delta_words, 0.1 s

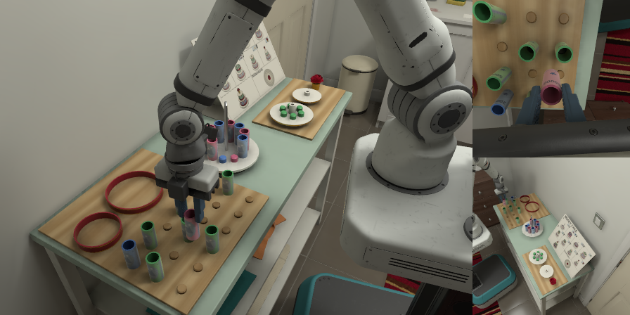R -90 546 513, 0 100 0, 93 0 -38, 27. Base. Camera 1447, 0 62 79, 100 0 0

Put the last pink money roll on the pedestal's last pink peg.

R right 14 up 3 away 54 tipaway 0 close 2 B500500500
